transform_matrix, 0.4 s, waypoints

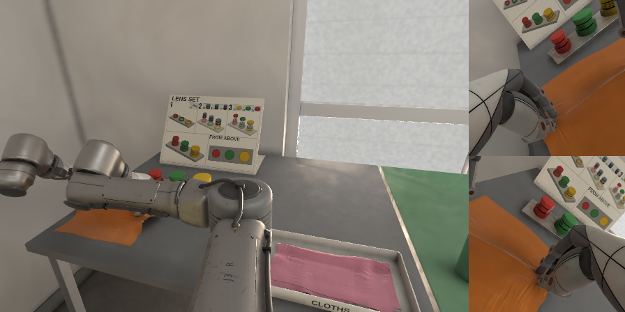R 608 236 905, 1 -1 -100, 100 9 1, 0, tips 17 42 134, 25 56 135, 7 56 134, -11 44 64. L 591 418 902, 1 0 -100, -100 -9 -1, 0, tips 17 -43 133, 26 -57 134, 7 -57 134, -11 -44 64. Base. Camera 135 -263 1338, 84 36 -40, 39 -92 -2
right matrix: -0.092 0.996 0.006 0.608 0.996 0.092 -0.005 0.236 -0.006 0.006 -1.000 0.905; gripper: 0.000; thumb: 0.017 0.042 0.134; index: 0.025 0.056 0.135; middle: 0.007 0.056 0.134; ring: -0.011 0.044 0.064
left matrix: 0.092 -0.996 0.008 0.591 -0.996 -0.092 0.000 0.418 0.001 -0.008 -1.000 0.902; gripper: 0.000; thumb: 0.017 -0.043 0.133; index: 0.026 -0.057 0.134; middle: 0.007 -0.057 0.134; ring: -0.011 -0.044 0.064
base: 0.000 0.000 0.000

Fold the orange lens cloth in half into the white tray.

right matrix: -0.099 0.995 0.008 0.608 0.995 0.099 0.004 0.236 0.003 0.008 -1.000 0.943; thumb: 0.017 0.047 0.132; index: 0.025 0.052 0.134; middle: 0.007 0.055 0.134; ring: -0.011 0.045 0.063
left matrix: 0.091 -0.996 0.002 0.591 -0.996 -0.091 0.004 0.418 -0.004 -0.002 -1.000 0.942; thumb: 0.017 -0.045 0.132; index: 0.025 -0.056 0.134; middle: 0.007 -0.056 0.134; ring: -0.011 -0.045 0.063
base: 0.000 0.000 -0.001
